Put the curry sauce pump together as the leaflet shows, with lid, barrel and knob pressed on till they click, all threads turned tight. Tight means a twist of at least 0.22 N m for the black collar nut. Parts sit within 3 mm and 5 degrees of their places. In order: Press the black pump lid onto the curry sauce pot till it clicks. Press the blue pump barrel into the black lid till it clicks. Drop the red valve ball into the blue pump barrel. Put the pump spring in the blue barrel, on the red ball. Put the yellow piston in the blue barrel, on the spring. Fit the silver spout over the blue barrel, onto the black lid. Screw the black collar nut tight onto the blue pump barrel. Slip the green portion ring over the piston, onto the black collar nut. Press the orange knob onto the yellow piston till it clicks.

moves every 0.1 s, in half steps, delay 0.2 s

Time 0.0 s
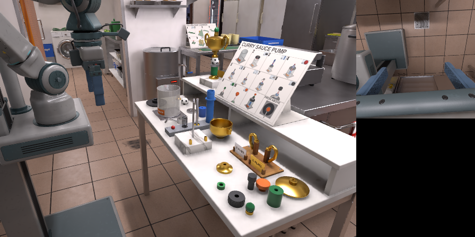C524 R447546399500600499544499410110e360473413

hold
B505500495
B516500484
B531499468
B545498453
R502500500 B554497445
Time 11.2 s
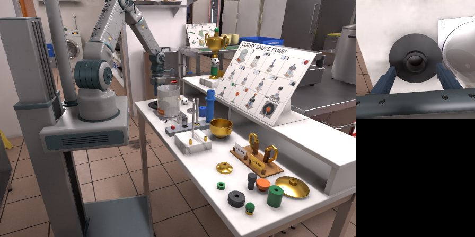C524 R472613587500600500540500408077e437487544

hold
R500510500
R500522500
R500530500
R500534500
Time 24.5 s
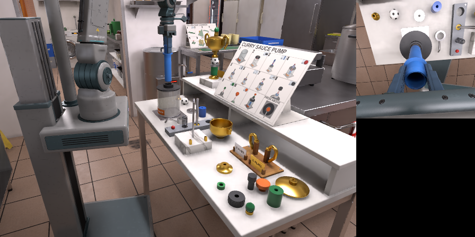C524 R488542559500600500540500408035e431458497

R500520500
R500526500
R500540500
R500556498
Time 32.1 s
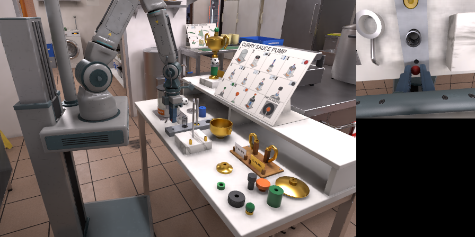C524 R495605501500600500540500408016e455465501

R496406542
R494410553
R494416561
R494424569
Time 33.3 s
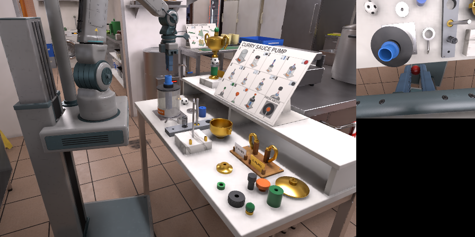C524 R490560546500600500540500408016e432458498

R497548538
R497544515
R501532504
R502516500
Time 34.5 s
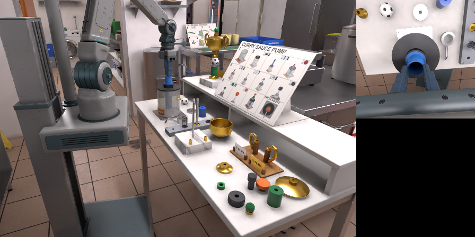C524 R488571559500600500540500408027e435462510

R500486500
R501474496500500500514
R507462480
R515460461
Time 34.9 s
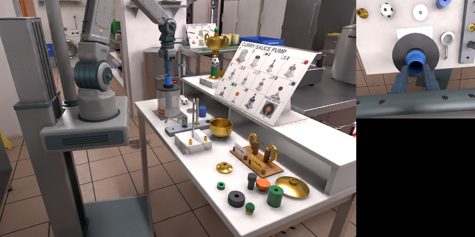C524 R488568558500600500540500408041e434462508

R523476435
R531500416
R534522411
R533538414
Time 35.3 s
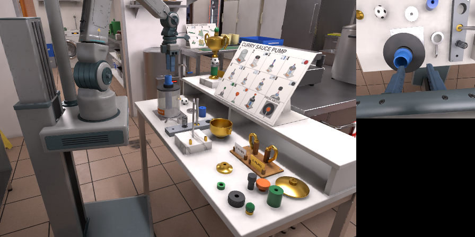C524 R493564546500600500540500408041e434459500

R530550419
R529558423e524508515
R528566427
R525570432
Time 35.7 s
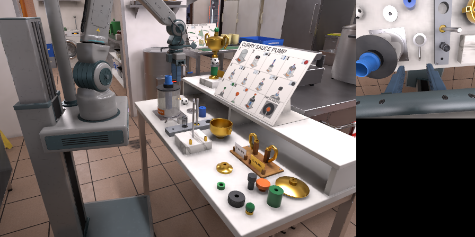C524 R500574528500600500540500408041e438459499

R524574437
R523576441
R520576446
R517570453
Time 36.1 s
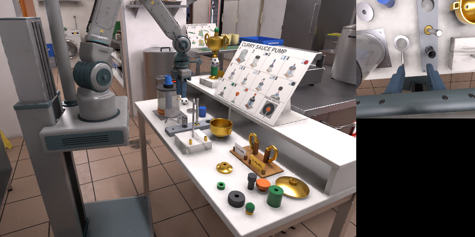C524 R505590514500600500540500408041e450464504

R512552466
R507530480
R502512491
R501504498
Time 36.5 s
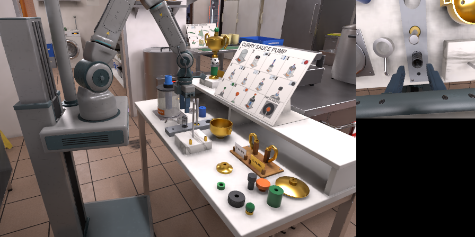C524 R508602506500600500540500408041e461469505

hold
hold
R500508500
R500520500
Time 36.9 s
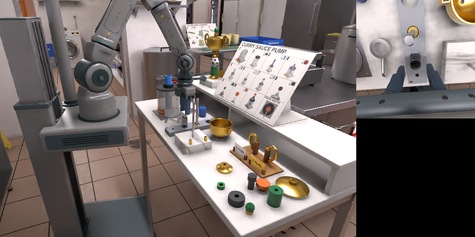C524 R509602506500600500540500408041e461469505

R500530500
R500534500
R498528500
R500520500
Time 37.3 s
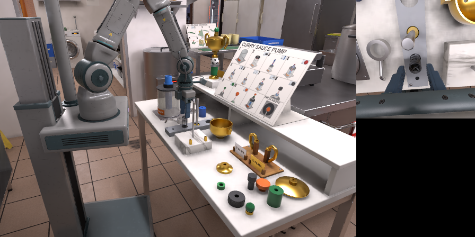C524 R509608506500600500540500408041e466472506

R500510500
R500504500
hold
R500500500500500500460
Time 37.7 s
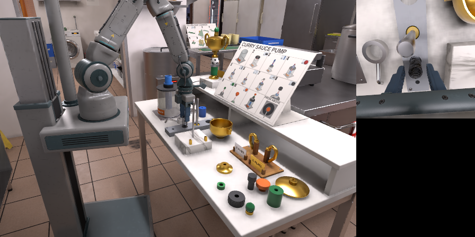C524 R508611506500600500540500408041e468474507

hold
hold
hold
hold
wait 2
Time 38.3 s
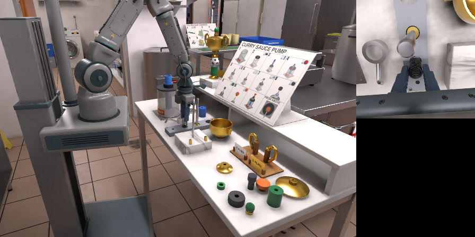C524 R509611506500600500540500408025e468474507

hold
R500486500
R500470500
R498454500
R497438505
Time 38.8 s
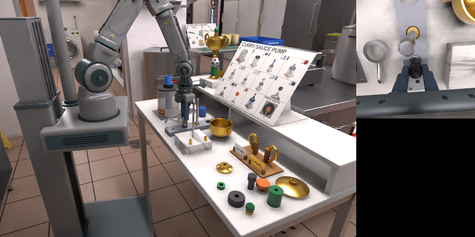C524 R509608506500600500540500408025e466472506

R494422516e432464492
R490412527e425464487
R485410539
R482412545
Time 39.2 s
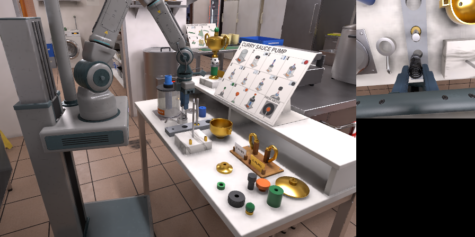C524 R507592509500600500540500408025e452465504

R482414552
R479418557
R477422559
R476426563
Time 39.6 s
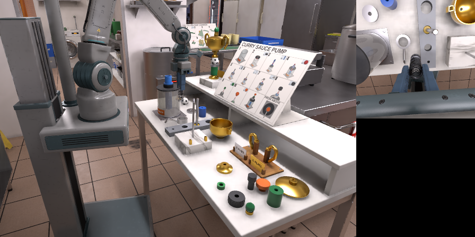C524 R503573520500600500540500408025e439459496

R474432570
R471438577
R469450584
R468462588
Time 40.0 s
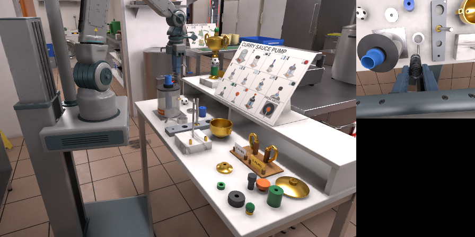C524 R497558535500600500540500408025e433457492

R467480586
R470496579
R477506559
R486508536
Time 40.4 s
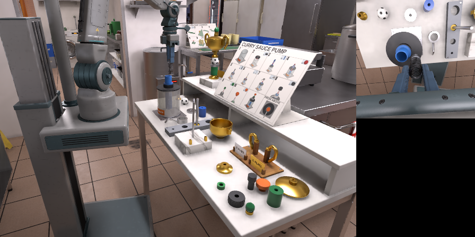C524 R490553553500600499540499408025e432458498

R494506516
hold
hold
hold
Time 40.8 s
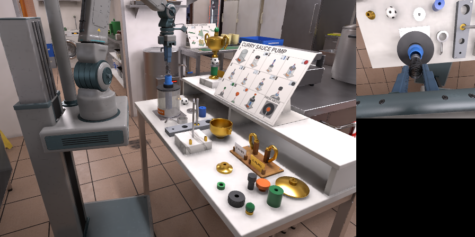C524 R488554559500600500540500408025e432459501

hold
hold
R502506500
R502512500e497504511
R502518500
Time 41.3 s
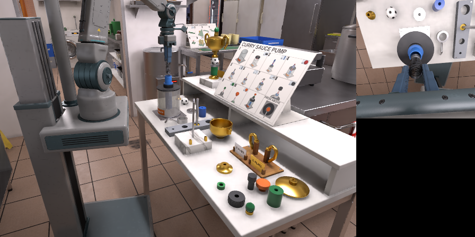C524 R488554558500600500540500408025e432459501

R500524500
R500536500
R500546500
R500550500
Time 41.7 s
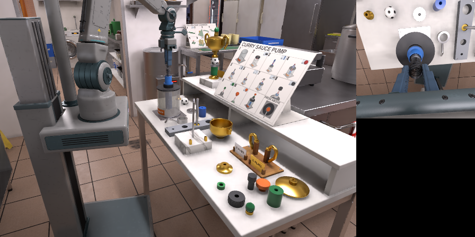C524 R489560558500600500540500408025e432460505

R500550500
R500538500
R500524498
hold
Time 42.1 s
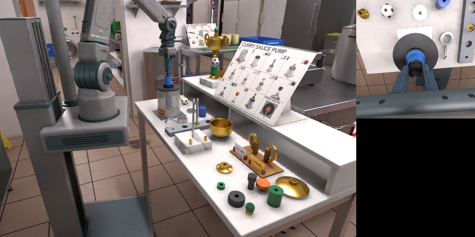C524 R489570559500600500540500408025e435462509

R500502500
hold
hold
R500500500500500500513
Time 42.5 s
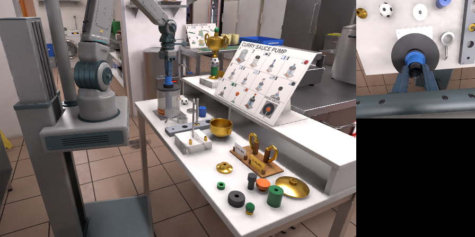C524 R489572558500600500540500408025e435463510

hold
hold
hold
R500496500
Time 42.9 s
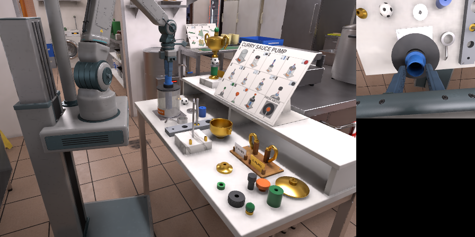C524 R489572559500600500540500408038e435463510

R500484500
R501470498500500500489
R510452483
R525440467
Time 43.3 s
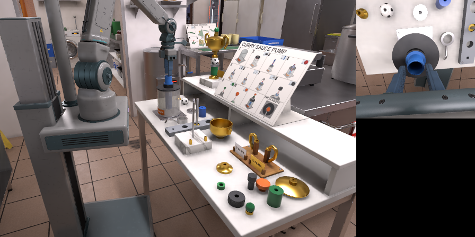C524 R489568558500600500540500408036e434462508

R542452443
R556476425
R562502417
R562518417
